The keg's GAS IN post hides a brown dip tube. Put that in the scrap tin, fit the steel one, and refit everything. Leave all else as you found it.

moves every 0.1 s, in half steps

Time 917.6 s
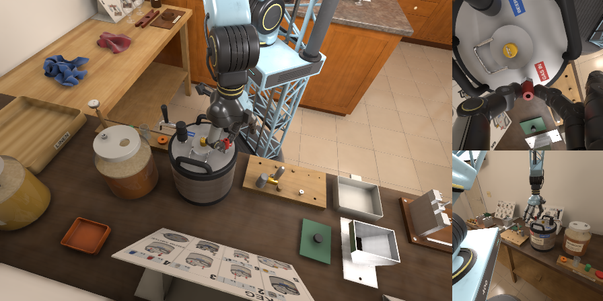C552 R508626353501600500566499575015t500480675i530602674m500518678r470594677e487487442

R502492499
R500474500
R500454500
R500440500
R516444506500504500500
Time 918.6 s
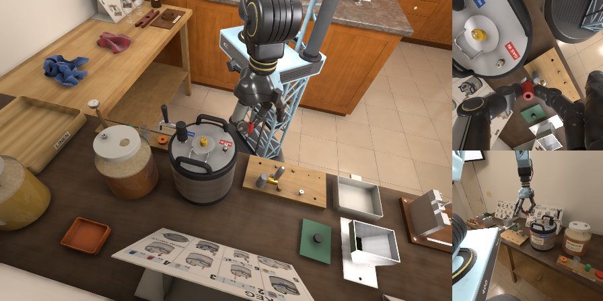C552 R524613358500600500577500563015t500480675i530602674m500518678r470595676e503478450

R587522529501536497500t500516494m500475489
R582530527500536500500
R574538524500538500500
R567546523500538500500
R560554521501538497500
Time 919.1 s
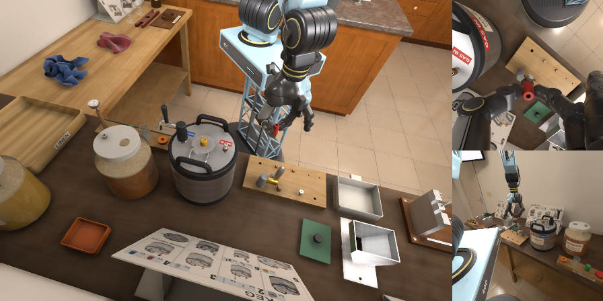C552 R546622365500600500595500532014t500481675i530602674m500518677r470595676e513476445

R555560519499536498500
R549568516500536500500
R541576514500536500500
R534584511500538500500
R526592510499536498500
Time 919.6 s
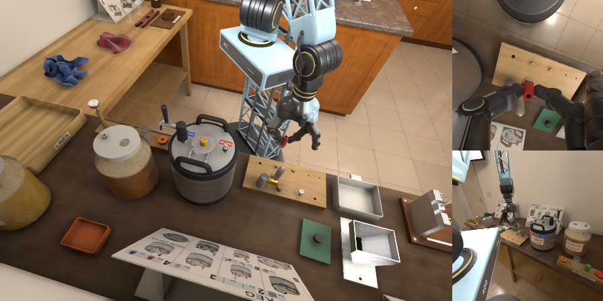C552 R557638368500600500600500503014t500481675i530602674m500518677r470595676e520481431

R520590506499532498500
R513586505500528500500
R506574504498522501500
R504564505498516501500
R501552502498510501500
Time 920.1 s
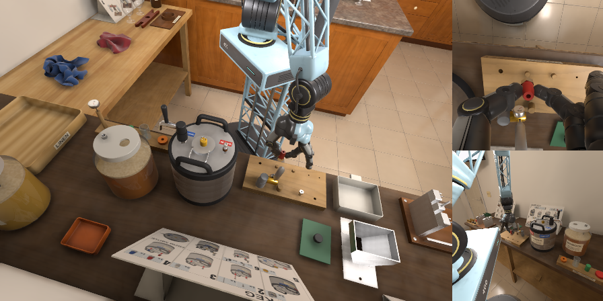C552 R562661370500600500597500477014t500481675i530602674m500518677r470595676e528490414

R500540500
R500526500500502500500
hold
Rt500510496m500482492r500499501
Rt500506498m500489496
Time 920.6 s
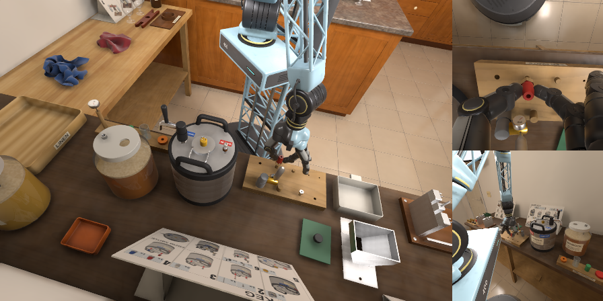C552 R561667370500600500597500474014t500481675i530602674m500518678r470595676e530493410

hold
R500502500t500506498
R500508500
R500514500
R499514498
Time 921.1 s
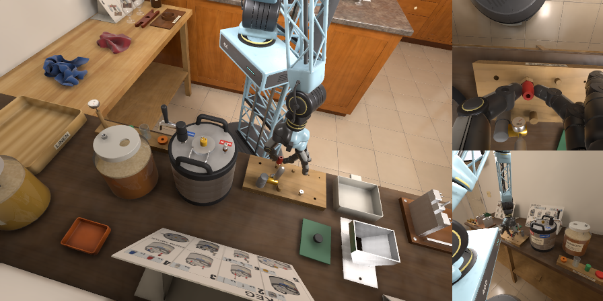C552 R562668370500600500597500474015t500480676i530602674m500518678r470594677e531494409

R499512498498500501500
R499512498
R501516502
R500516500
R498516501
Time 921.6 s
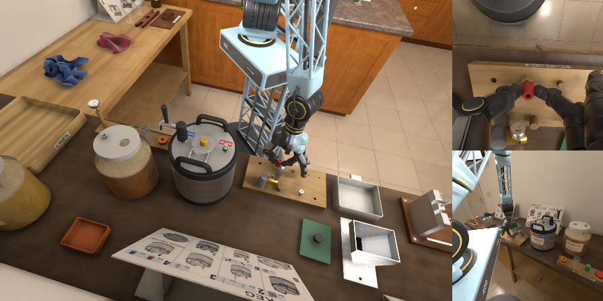C552 R561672369500600500597500474015t500480676i530602674m500518678r470594677e533497406

R500510500
hold
Rt500509497m500487495r500501499
Rt500510496m500484494
Rt500512495m500482492
Rt500506498i500503498m500491497
Rt500499500i500501500m500500501r500499501
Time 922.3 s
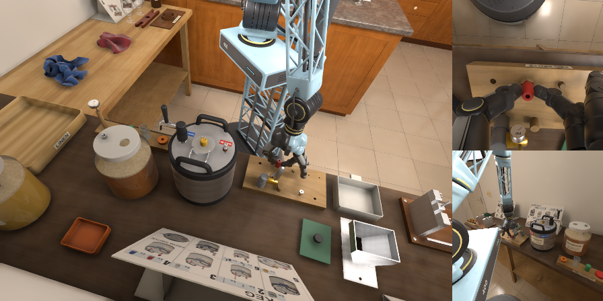C552 R561673369500600499597500474015t500480675i530602674m500518677r470595676e534497405

Rm500501500
Rt500499500m500501500
Rt500499500
Rt500498500m500501500r500502499
Rt500494500i500505497m500505500r500507496
Rt500492500i500513491m500507500r500517491
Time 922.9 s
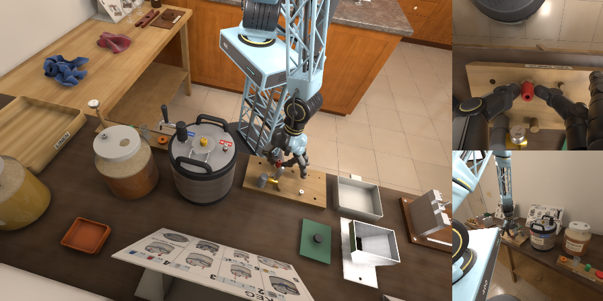C552 R561673369500600499597500474022t500476676i530604673m500521678r470596676e534497405

R500490500t500494500i500516489r500520489
R500474500t500497500i500513490r500519488
R498454501t500502500i500508493m500499500r500513490
R499440503i500505496
R498428501500502500500r500505496
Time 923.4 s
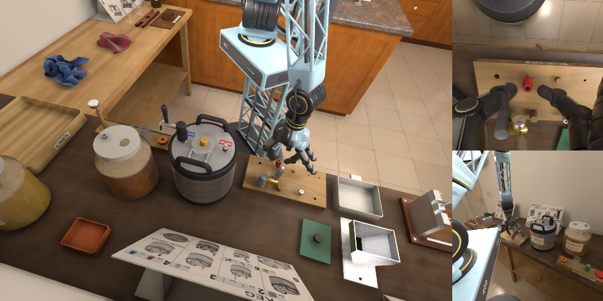C552 R561665369500600499597500474030t500472676i530617663m500525678r470618663e531492411

R498416501502506499500
R495404498502510499500i500505496r500505496
R490394498502514499500i500504496r500505496
R485390496502518499500
R477388493502522499500
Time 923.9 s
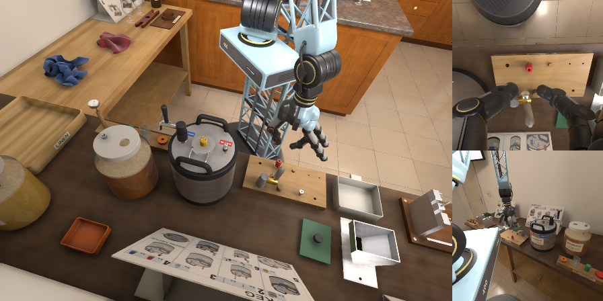C552 R560644369500600499594500467028t500473676i530623658m500525677r470623659e526480431

R466392489502522499500r500502498
R456396485500524500500
R438408479500524500500
R422422473502524499500r500503497
R406444470502524499500
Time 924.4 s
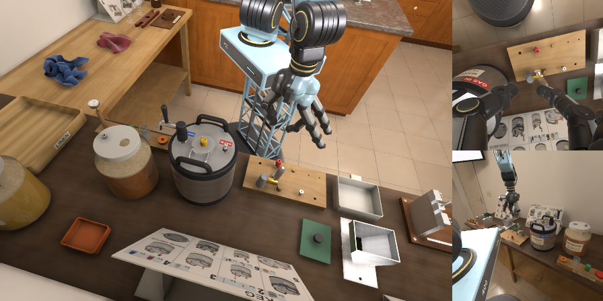C552 R547617365500600499585499448028t500473676i530625657m500525677r470623659e526472450

R395468466502524499500
R393486467500522500500
R393496467501520502500
R400500468501518502500
R411500472501514502500
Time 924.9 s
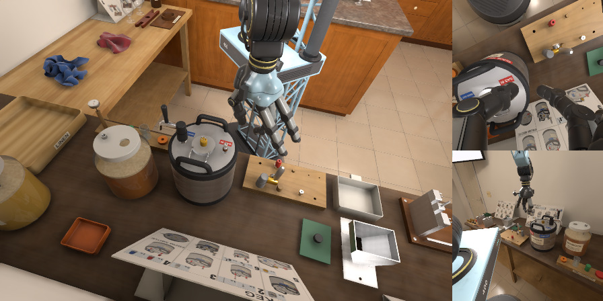C552 R524612358500600500575499434028t500473676i530625657m500525677r470622659e518473449

R424506477500510500500
R437510482498508501500
R458518488
R480524494
R496522500501500502500
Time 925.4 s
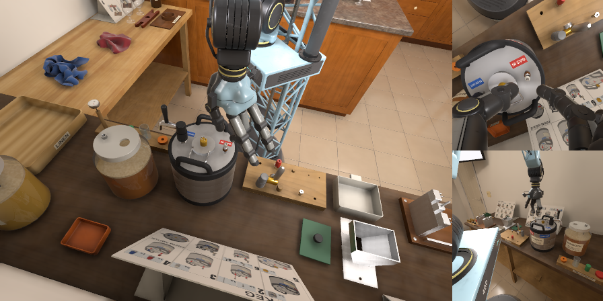C552 R508616353501600499570499429028t500473676i530625657m500525677r470622659e512476445

R501514502
hold
hold
hold
R500512500t500501500r500502498
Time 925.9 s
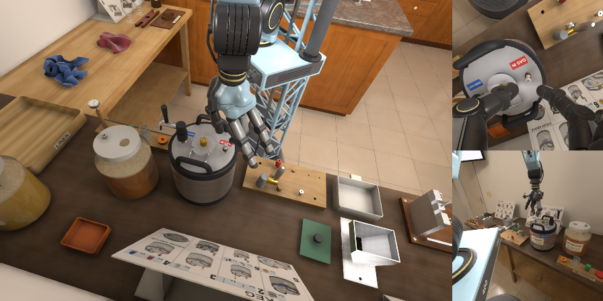C552 R508617353500600500570500429028t500473676i530625657m500525677r470622659e511477444

R500526500
R500538500t500504499i500497503m500495499r500501499
R500538500500502500500t500501500i500501500m500498500r500503497
R501532502t500502500i500500501m500498500r500503497
R501524502t500504499i500497503m500495499r500501499
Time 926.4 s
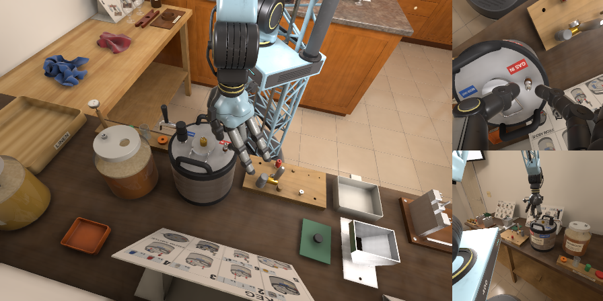C552 R508625353500600500569500428024t500475675i530625657m500522677r470621660e509480440

R501514502t500499500i500500499m500501500r500504496
Rt500499501i500501499m500501501
R500500500t500498501
R500500500t500500501m500500501
Rt500505500m500496500
Rm500495500
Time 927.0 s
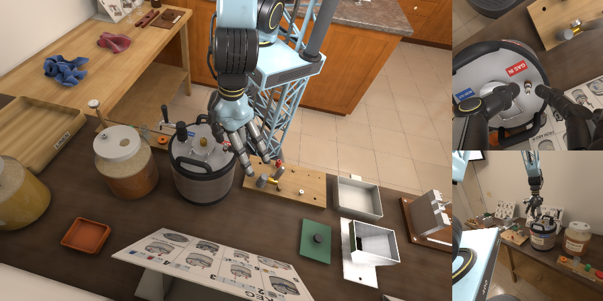C552 R508627353500600500569500428023t500476676i530624657m500522678r470620661e509480438

Rt500506500m500495500
Rt500505500m500495500
Rt500505500m500495500
Rt500505500m500495500
Rt500502500m500498500
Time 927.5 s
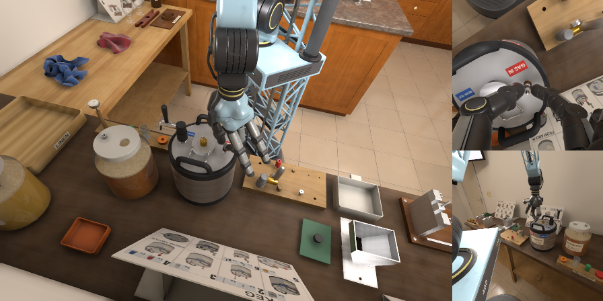C552 R508627353500600500569500428009t500483676i530624657m500515678r470620661e509480438

Rt500502499i500499501m500495498r500504497
Rt500505498i500494505m500491496r500501499
Rt500507496i500493506m500488494r500496504
Ri500492506m500489495r500492506
Rt500508497i500492506m500488496r500492506
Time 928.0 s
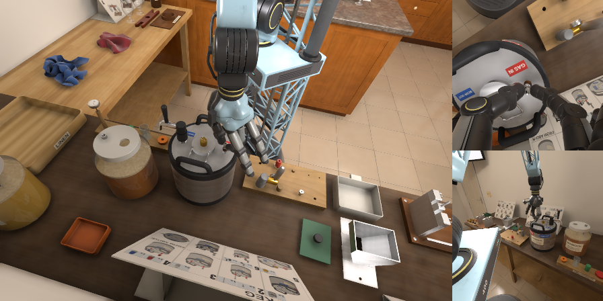C552 R508627353500600500569500428006t500484676i530619662m500513678r470620661e509480438

Ri500492506m500489496r500492506
Ri500492505r500497502
Ri500492505r500499500
R500490500i500492505
R500472500i500492505
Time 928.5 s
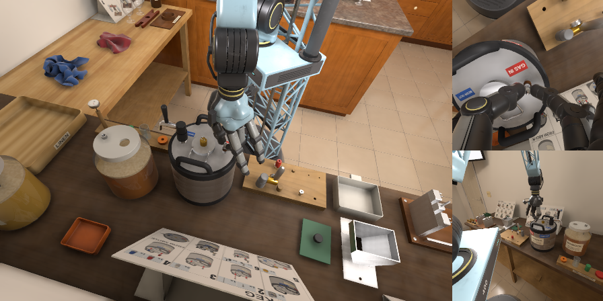C552 R508627353500600500569500428006t500484676i530606671m500514678r470604673e509480439

R514462502500496500500i500492505r500504497
R537468505500490500500
R566480506500484500500
R587492509500478500500
R599498511500472500500
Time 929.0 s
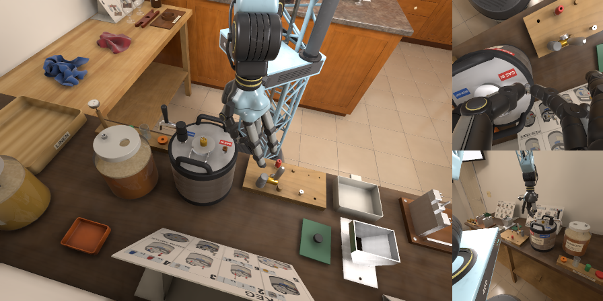C552 R520621354500600500576500435006t500484676i530598675m500514678r470602674e514477443

R604502513500466500500
R603506511502462499500
R602510512501460497500
R596512510499460498500
R590516510499460498500
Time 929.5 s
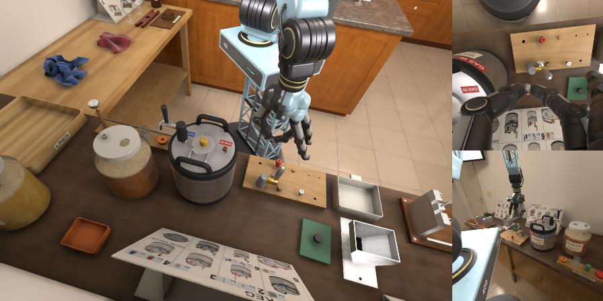C552 R545622357500600500593500463006t500484676i530598676m500514678r470602674e520477440

R588518511500460500500
R584522511500462500500
R583526509499462498500
R580532508499462498500
R578538509499460498500
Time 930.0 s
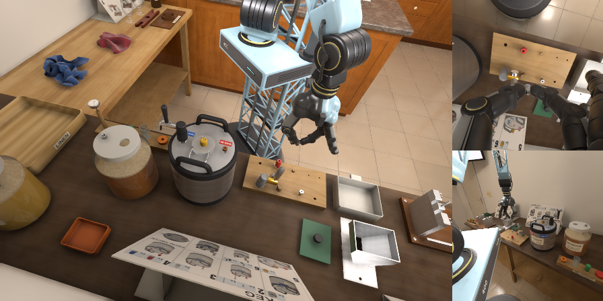C552 R564627359500600500600500493006t500484676i530598676m500514678r470602674e523480432

R578544509500460500500
R574552509500462500500
R569562507500462500500
R562574507499462498500
R553586507499462498500
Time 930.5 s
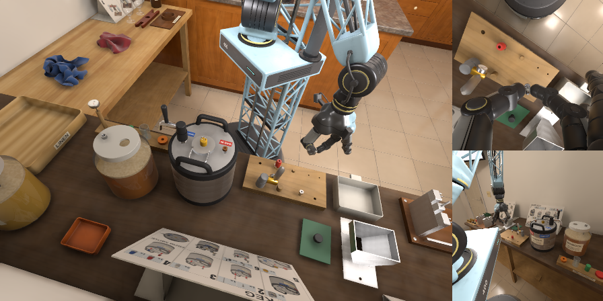C552 R584643361500600500595500530006t500484676i530598676m500514678r470602674e528489416

R543590507499466498500
R530588504499470498500
R519578503497476499500
R508568503497482499500
R503556503498488501500
